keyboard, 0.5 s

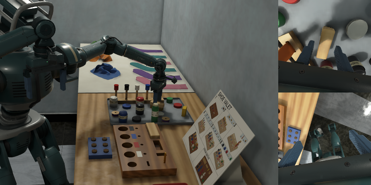R -279 461 1077, 0 100 0, -74 0 -67, 110. L 145 803 1812, -1 100 1, -44 1 -90, 48. Base. Camera 859, 2 39 92, 100 -5 0

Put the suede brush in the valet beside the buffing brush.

L> a1 f13 s1
